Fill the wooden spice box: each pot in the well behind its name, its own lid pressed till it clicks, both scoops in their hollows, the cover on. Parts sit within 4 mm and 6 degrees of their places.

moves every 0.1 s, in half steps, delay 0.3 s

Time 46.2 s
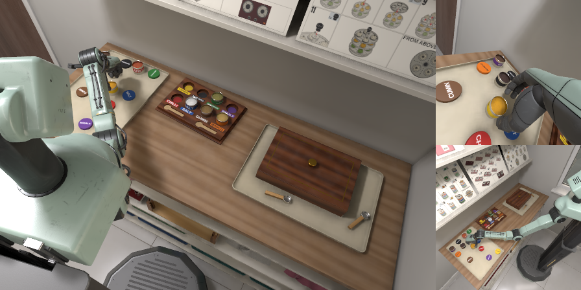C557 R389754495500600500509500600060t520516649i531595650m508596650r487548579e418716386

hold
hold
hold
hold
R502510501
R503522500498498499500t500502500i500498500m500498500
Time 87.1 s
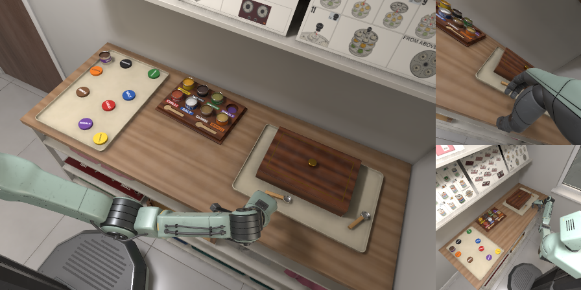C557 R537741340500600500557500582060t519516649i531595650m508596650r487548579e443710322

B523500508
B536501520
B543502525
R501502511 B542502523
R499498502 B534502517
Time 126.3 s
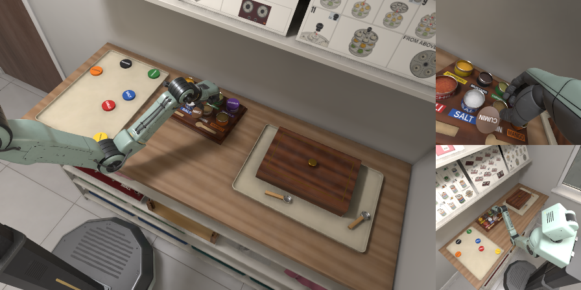C557 R496749463510599514569483570032t519531649i531582650m508582650r487548580e412737385

R487504494512532494500t500489500i500510500m500510500
R485504496514532496500
R484504495514532496500
R485502496512532494500
R485502496512532494500
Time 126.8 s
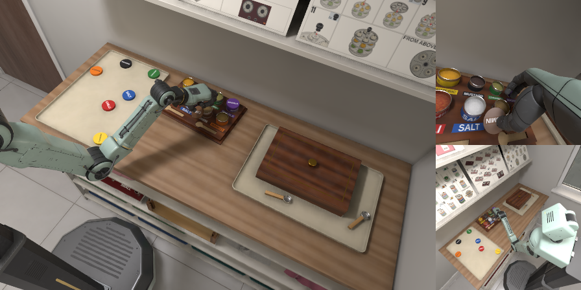C557 R493750462520595522586472543064t519515649i531598650m508598650r487548580e401744381

R485504496512532494500
R485504496512530494500
R485504496514530496500
R485504496514532496500
R487506497511532496500
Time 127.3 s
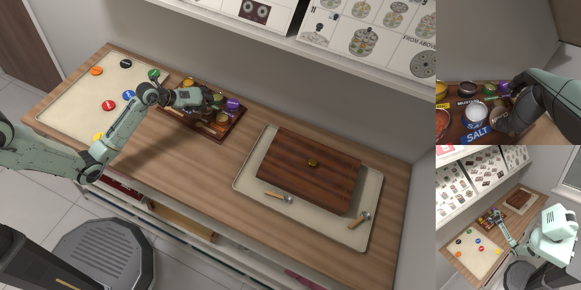C557 R489750461532591527593464511066t519514649i531599650m508599650r487548580e392747379

R487508497511532496500
R487506497514532496500
R487508497514532496500
R487510497512532497500
R490510497511528496500
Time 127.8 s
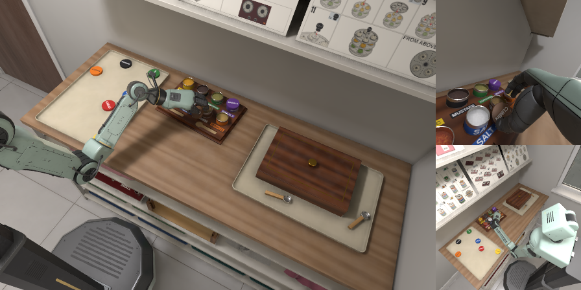C557 R486752460544586527589461477066t519514649i531599650m508599650r487548580e388747381

R493512499508524496500
R500518503506516499500
R511524506
R515524504
R512518504
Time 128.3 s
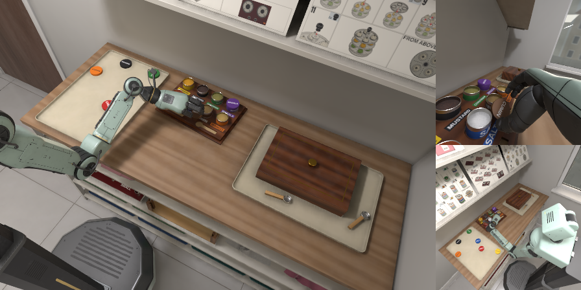C557 R484755459553581523579462453066t519514649i531599650m508599650r487548580e387746385

R508512503
R503506502
R502506501
hold
Rt500503500i500498500m500497500
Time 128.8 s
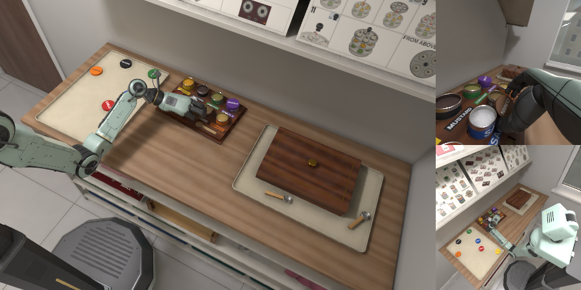C557 R486759460553582523579462452066t520514649i531599650m508599650r487548580e388745386

Rt500506500i500495500m500495500
Ri500495500m500495500
Rt499504500i500495500m500494500
Rt499504500i500495500m500494500
Rt499499500i500499500m500499500
Rt499503499i500499500m500499499r500500499
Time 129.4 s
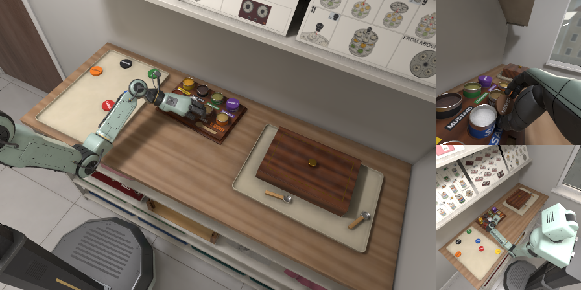C557 R487759460553582523580462452055t521520649i531594650m508593650r487548580e388745386

Rt500506499i500498500m500497499r500500496
hold
Rt500506499i499496499m500495499r500500496
Rr500500497
Rr500500497
Ri500497500r500501497
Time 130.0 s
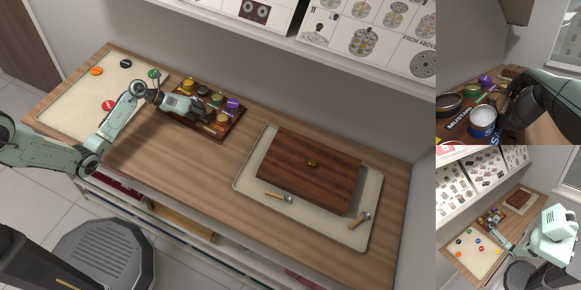C557 R487759460553582523579462453053t520520649i531593650m508592650r487548576e388746386

R502498501
R500486500r500501497
R502474501499498502500
R504472501492488507500
R509474502484478513500
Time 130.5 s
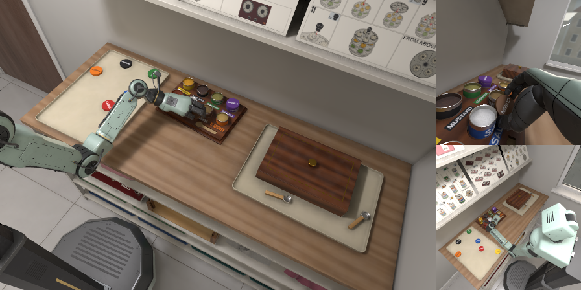C557 R487758460553582523579462453053t520520648i531592650m508592650r487550571e388745386

R513478503481474518500
R518482504481474518500
R522486507480474515500t499504500i500497500m500498500r500501499
R521492509480476515500t499498501i500499500m500500501r500499510
R512496504490486510500t499501501i500496500m500497501
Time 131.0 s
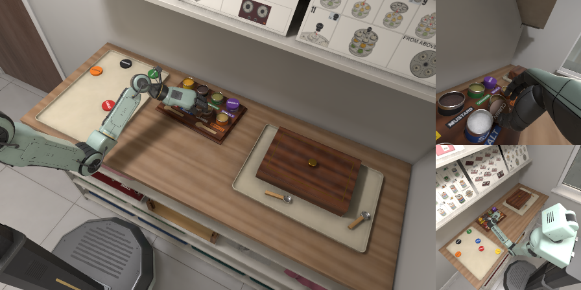C557 R489752461538590520591468474044t520526648i531589650m508588649r487550570e393743388

Rt500503500i500496500m500496500
Rt500504500i500496500m500495500
R500500500500500500500t500504500i500496500m500495500
R500500500t500503500i500496500m500495500
Rt500503500i500496500m500495500
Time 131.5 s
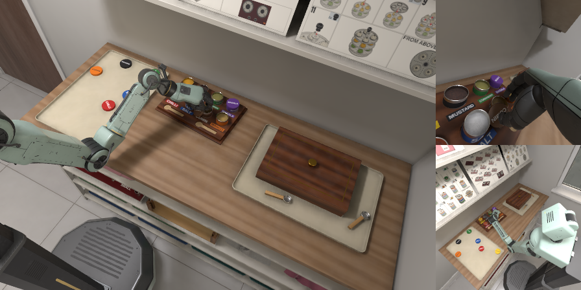C557 R491751462529594516595473487036t520529648i531584650m508584650r487549579e397741390

Rt500504500i500496500m500495500
Ri500496500m500495500
Rt500504500i500496500m500495500
Rt500504500i500496500m500495500
Rt500504500i500496500m500495500
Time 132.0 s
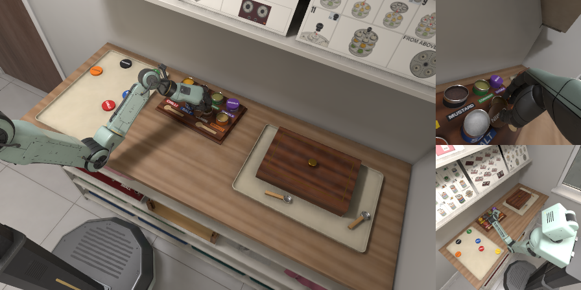C557 R491751462529594515595473487024t520534649i531578650m508575650r487549579e397741390

Rt500504500i500496500m500495500
Rt499504500i500496500m500495500
Rt499504500i500496500m500495500
Rt500504500i500496500m500494500
Rt500504500i500495500
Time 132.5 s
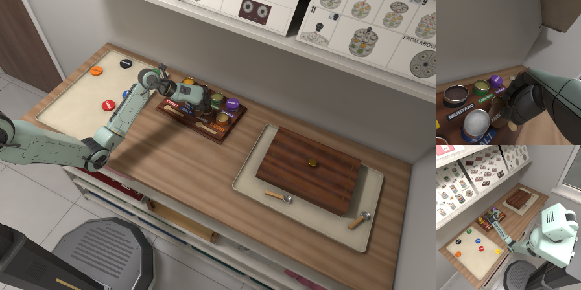C557 R491751462529594516595473487011t520540649i531571650m508568650r487549579e397741390

Rt500502500i500498500m500501500
R500498500497496498500t500497500i500505500m500510500
R499494502494488495500t500492500i500509500m500513500
R497490500491482493500t500489500i500512500m500514500
R497492500486478492500t500489500i500511500m500512500
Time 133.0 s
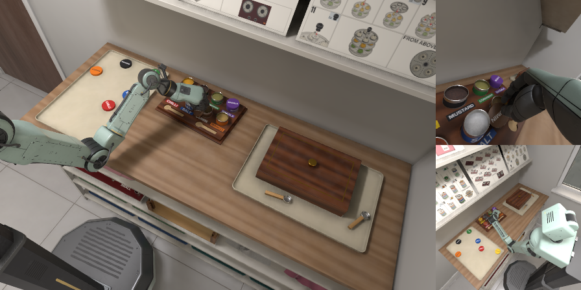C557 R491751462530594515595472489005t519543649i531568650m508566650r487549579e397741390

R494494501485476490500t500489500i500511500m500511500
R493496502486476489500t500489500i500511500m500511500
R492498501486474489500t500489500i500511500m500511500
R492498501486474489500t500489500i500511500m500511500
R492500501486476489500t500491500i500508500m500508500
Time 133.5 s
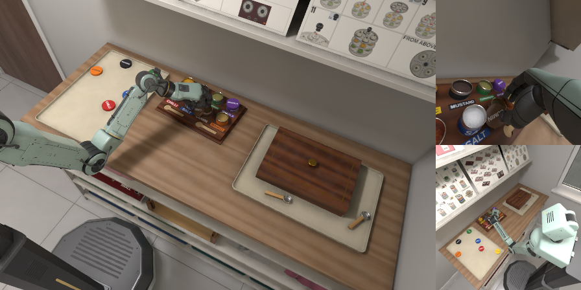C557 R491749462535593510592464513041t519527649i531586650m508586650r487549579e395743387

R490500503485476490500i500505500
R490502503485476490500
R492500501487476490500
R491500498487476490500
R490504500485476490500
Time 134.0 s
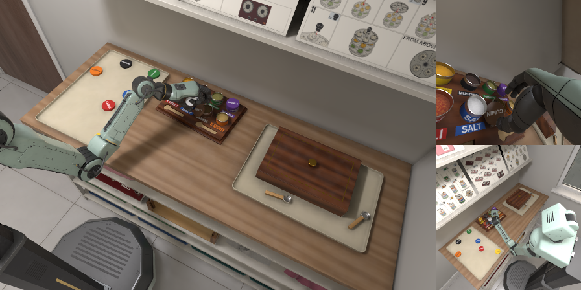C557 R488749463543590505582459540064t519515649i531598650m508598650r487549579e392746382

R492504501485474490500
R494504501486474489500
R494508501486476489500
R494508501486476492500
R497508500486476492500
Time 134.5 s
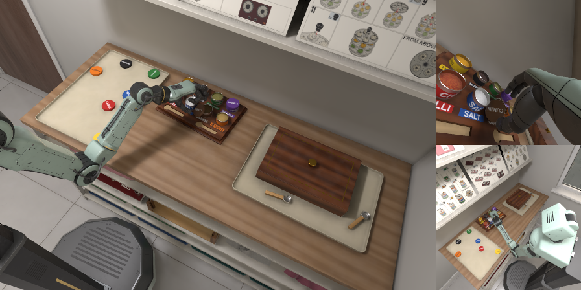C557 R486749463551586504565459564065t519514649i531598650m508598650r487549579e390748378

R498508499486476489500
R496510499486474489500
R497508500485474490500
R498508499486478492500
R500510500491482493500
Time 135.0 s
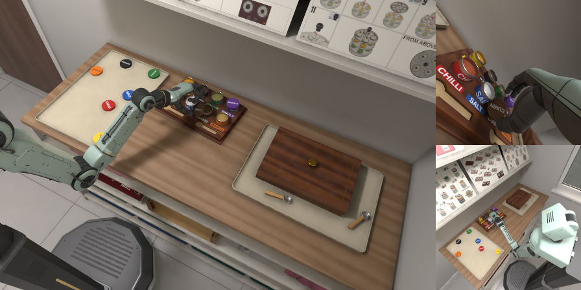C557 R486752463558581505543464583065t519514649i531598650m508598650r487549579e389749374

R500508500494488495500
hold
hold
hold
hold
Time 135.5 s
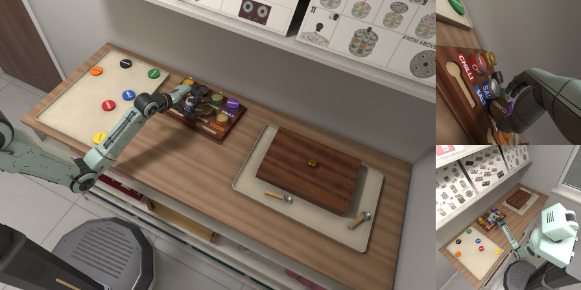C557 R486753463562578507529469591065t519514649i531598650m508598650r487549579e389749373

R506504502501500498500
R512508502501502498500
R512510502501502498500
R509512502
R504514501
R500516503
R500514503
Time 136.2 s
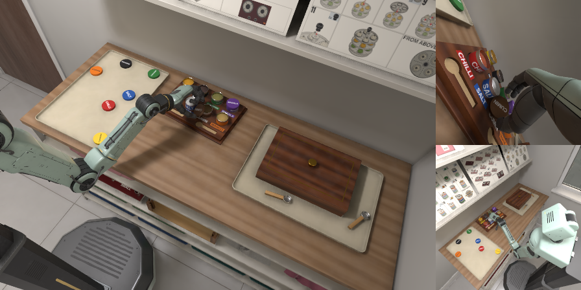C557 R488755463563577507529468590065t519514649i531598650m508598650r487549579e389749373

R503512502
R503510502
R503510502
hold
hold
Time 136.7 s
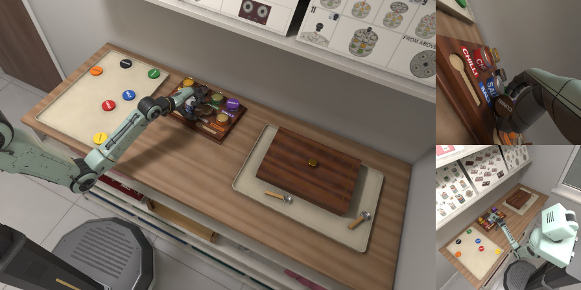C557 R489759464563577507529468590065t519514649i531598650m508598650r487549579e389749373

Rt501503500i500498500m500498500
Rt501506500i500495500m500495500
Ri500495500m500495500
Rt501505500i500495500m500495500
Rt501504500i500495500m500495500
Rt501500500i500499500m500499500
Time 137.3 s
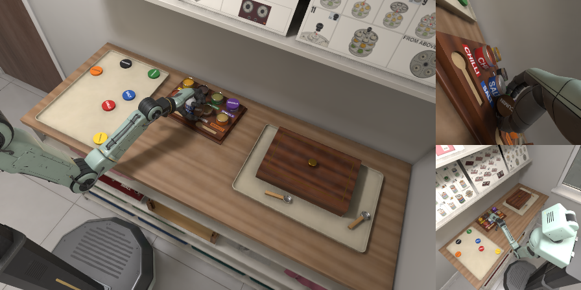C557 R489760464563577507529468590057t519518649i531595650m508595650r487549579e389749373

Rt501504500i500499500m500498499r500500499
Rt501508499i500497500m500497499r500500496
Rt501510499m500496499
Rr500500496
Rt500511499i499494499m500494499r500500497
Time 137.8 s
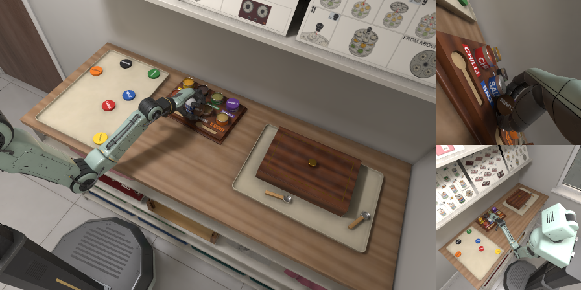C557 R489760464563577507529468590054t519519649i531592650m508592650r487549579e389749373

Rr500500497
Rr500501497
R500498500
R501488498500500503500t501511499r500501497
R505478497499502507500
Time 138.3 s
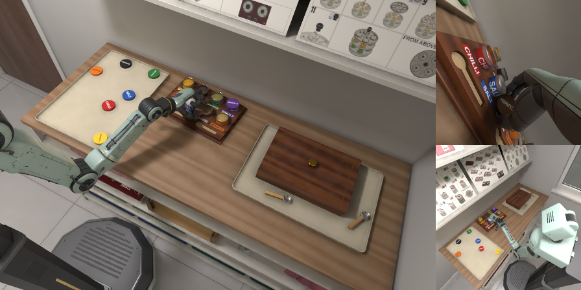C557 R489760464563577507529468590052t519521649i531592650m508592650r487549573e389749373

R510474497501502518500r500501497
R513476500504504531500
R517476501504504537500
R519478502503504538500
R522480502501504537500
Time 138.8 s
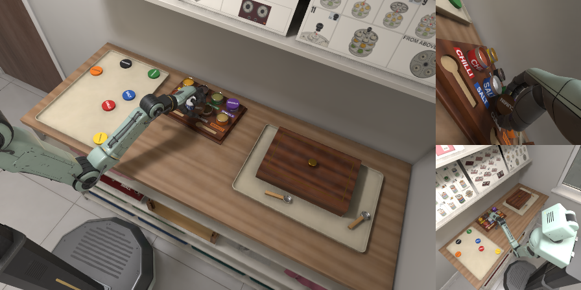C557 R490756463555583507533470589052t519521649i531592650m508591650r487551568e395747377

R522484502503504538500
R524488501503504538500
R527492501503504535500
R527496501502504527500
R523500500502502517500
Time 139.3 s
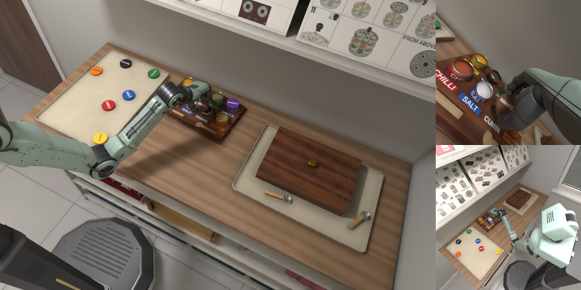C557 R494752464523597508546482587052t519521649i531592650m508591650r487551568e412737385

R513502500
hold
hold
hold
hold
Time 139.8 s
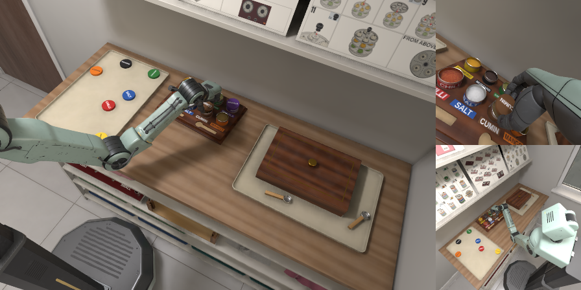C557 R499751464505599509550490586052t519521649i531592650m508591650r487551568e420732387

hold
hold
R498514499501500508500
R497526498502498514500
R498526499500498510500
R500516500
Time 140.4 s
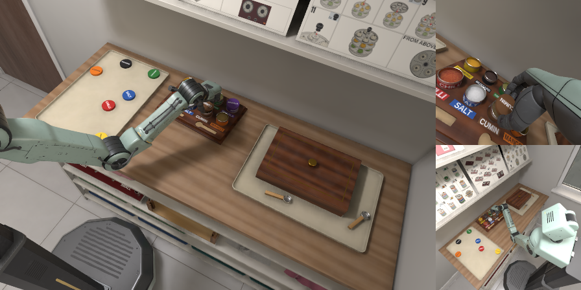C557 R499752464505599509550490586052t519521649i531592650m508591650r487551568e420732387

R502508504
R502504507
R504506508491502505500
R503508505481502511500
R502504504487500507500
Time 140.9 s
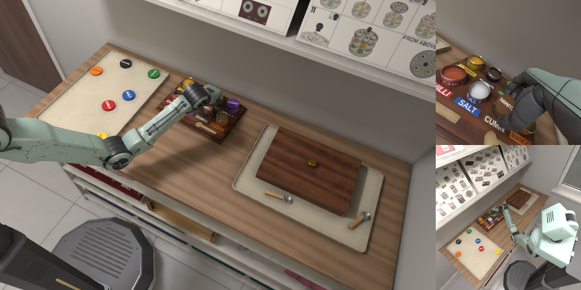C557 R498757465498600509550493587052t519521649i531592650m508591650r487551568e421731387

hold
hold
R500504500t501515498i499494500m500494499
R500506500t502525495i499489498m500489497r500500501
R500510500t503533492i499484497m499485496
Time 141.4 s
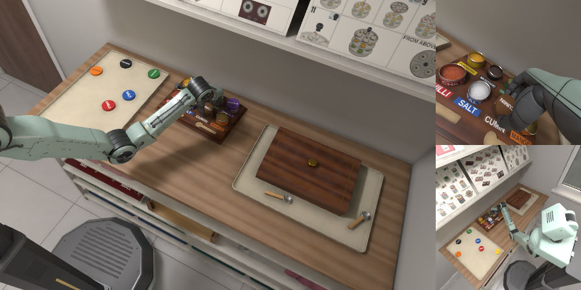C557 R499758465493600500550503586052t519520649i531591650m508591650r487551568e424727390

R500514500r500501500
R500518500t503534491i498484497m500485496
R500520500m500485496
R500520500
hold
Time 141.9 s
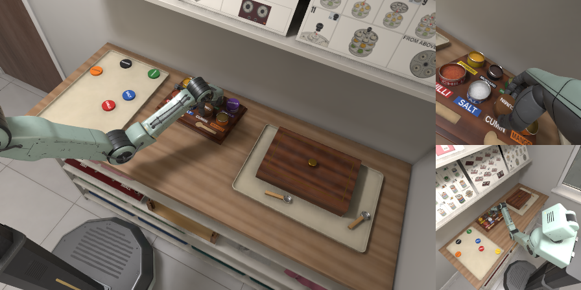C557 R499758465494600501550503586050t519522649i531590650m508590649r487552568e424727390

hold
R500508500t501517497i499492499m500493499
R500500500t500501500i500500501m500499500
R500498500t500499500i500501500m500500499
R500498500m500501500
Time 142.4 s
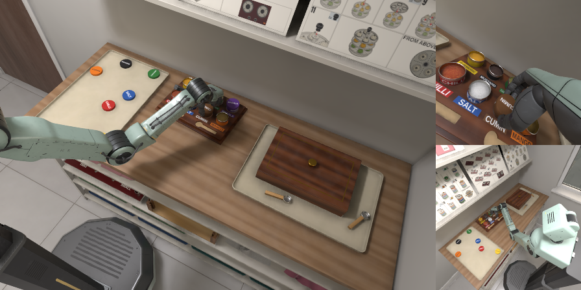C557 R499759465494600501550502586050t519521649i531590650m508590649r487552568e424728390

Rt500501500
R500496500t500500499i500501500m500501500
R500486500t500496500i500505500m500504500r500500501
R496474502t501494500i500508500m500507500r500498505
R475464506t501496500i500505500r500497508
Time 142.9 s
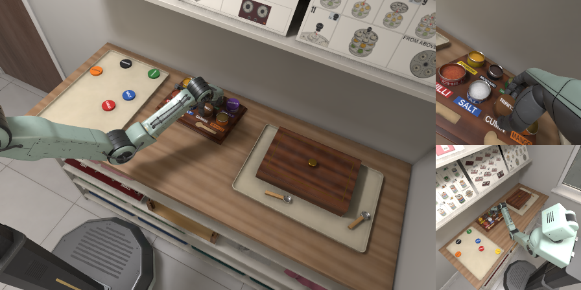C557 R499758465493600500550503586055t519518649i531592650m508592649r487552568e424727390

R452462513t500499500i500501500m500502500r500497508
R427470521t500501500r500499506
R406480528498500499500
R401486528r500500502
R399492527
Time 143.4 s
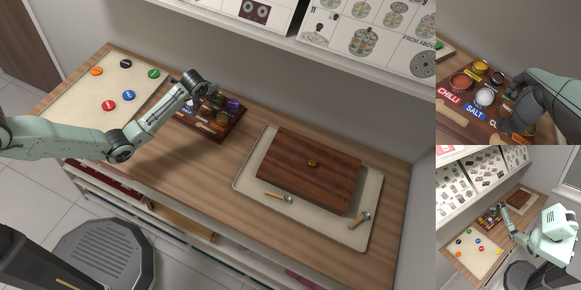C557 R489750468494600501550503586065t519514648i531598650m508598649r487548578e420729392

R399496527500500500500
R399498527498500499500
R400498530498498499500
R400500530
R398502529500500500500
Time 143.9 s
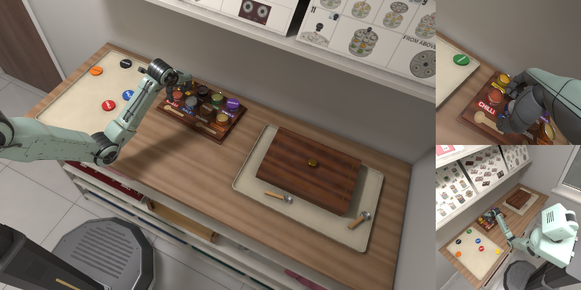C557 R461747476496600500551502586064t519514649i531598650m508598649r487548580e405737393

R399504527501500498500
R401506528
R402510527498500499500
R402518527
R405528527498498499500
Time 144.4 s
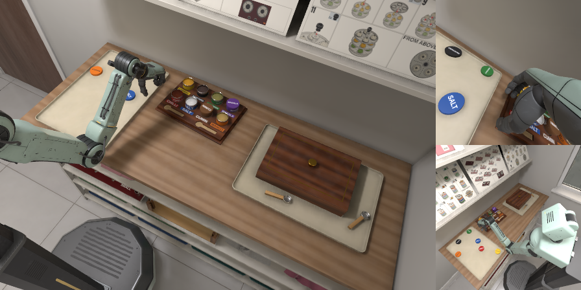C557 R433748484498600501551500586064t519514649i531598650m508598649r487548580e390742394

R420538523
R438546517501500498500
R465542508
R488530503
R497516500
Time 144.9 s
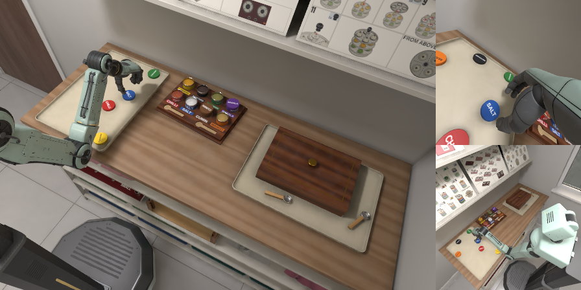C557 R410757490500600500551500586064t519514649i531598650m508598649r487548580e379745391

hold
hold
hold
hold
hold
hold
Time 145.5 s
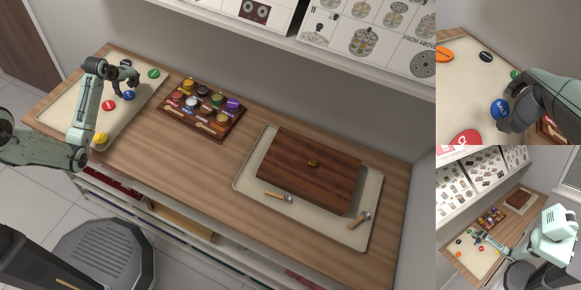C557 R408761490500600500551500586064t519514649i531598650m508598649r487548580e378746389

R500512500
R500524500
R500528500
R500526500t500502500i500498500m500499500
R498522499t500505500i500495500m500495500
R498514499t500505500i500495500
R500506500t500505500i500495500m500495500
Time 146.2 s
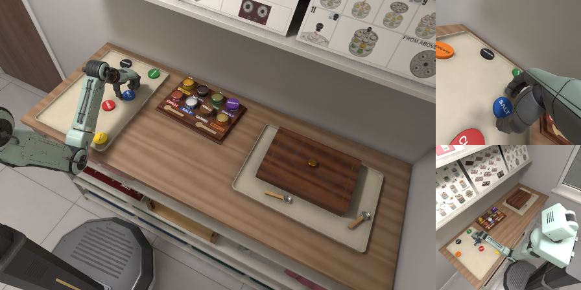C557 R408766491500600500551500586064t519515649i531598650m508598649r487548580e377747387

Rt500504500i500495500m500496500
Rt500499500i500495500m500501500
R500504500t500499500i499500500m501500500
Rt500504500i500499500m500498500r500500499
Rt500508500i500498500m500496500r500500496
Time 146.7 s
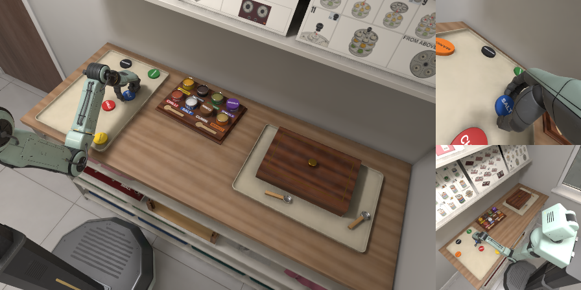C557 R408768491500600500551500586055t519518649i531591650m508593650r487548580e377747386

hold
Ri500496499r500500496
Rt501508499m500496499r500500497
Rr500500497
Rr500501497
hold
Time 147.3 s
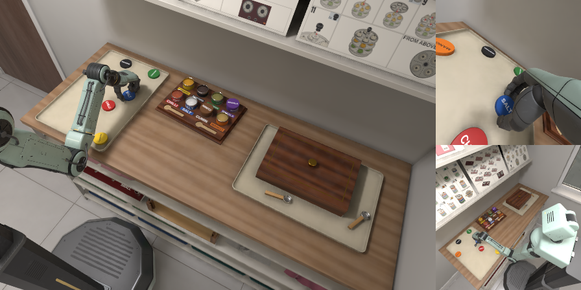C557 R408768490500600500551500586053t519519649i531590650m508592650r487548575e377747387

R500502500i499497500r500501498
R500492500
R502476501r500501498
R508450499
R521436496
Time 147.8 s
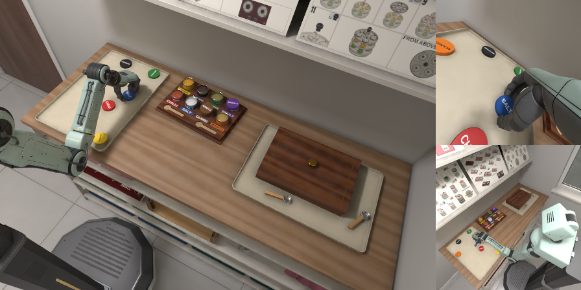C557 R408768490500600500551500586053t520519649i531590650m508592650r487550571e377747387

R550442489
R582458481503500500500
R600472477504500498500
R606484477504500498500
R606492477504500498500
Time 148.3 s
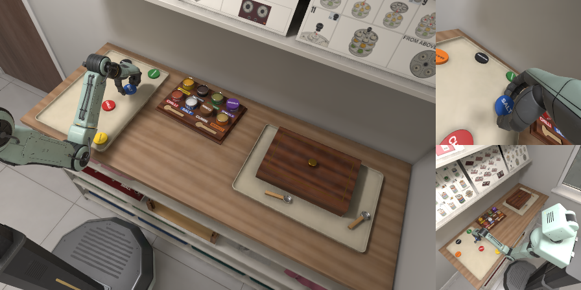C557 R416754489500600501551499586053t520519649i531590650m508591650r487550569e383744392

R606496477504500495500
R608498476504500495500
R606500477504500498500
R607500475505502497500
R606500477
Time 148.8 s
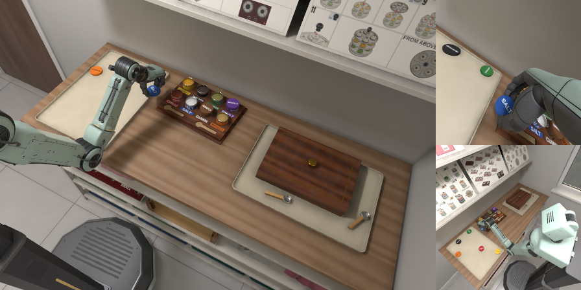C557 R445751482502600505550495587053t520519649i531590650m508591650r487550569e395742391

R597500478502500497500
R587498480504500495500
R562500486
R537500491
R515500497
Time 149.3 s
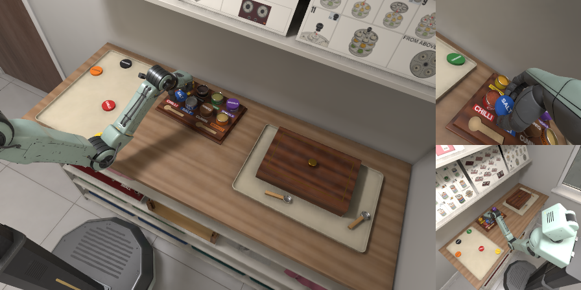C557 R472751477504600507550492586053t520519649i531590650m508591650r487550569e406738390

R503500500t499507499
hold
hold
hold
hold
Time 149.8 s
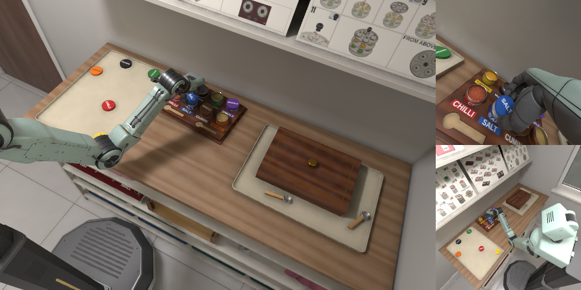C557 R482751475505599509550490586053t519519649i531590650m508592650r487550569e410736390

hold
R496508499499500502500
R494518498498500503500
R494520498
R497514500
R502508504
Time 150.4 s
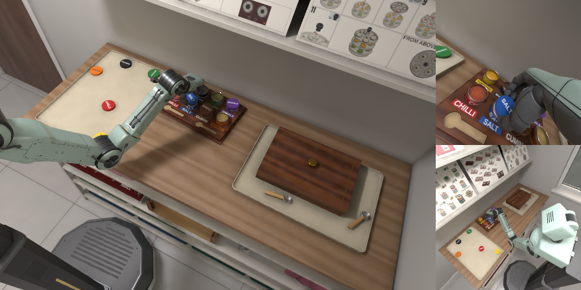C557 R481753474504600508550491586053t519519649i531590650m508592650r487550569e410736390

R507504508499500502500t501508500i500497500
R505504509491500505500
R502508507483500509500
R502506504487500507500
hold
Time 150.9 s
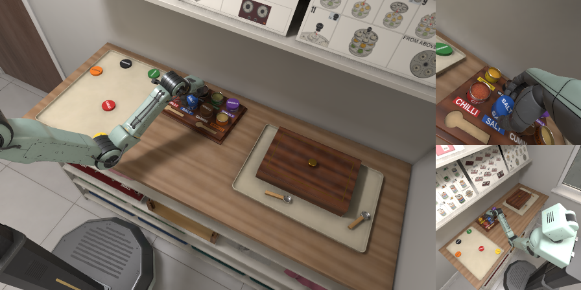C557 R481756476502600504550495586053t519519649i531590650m508591650r487550569e411735391

hold
hold
hold
hold
R500502500
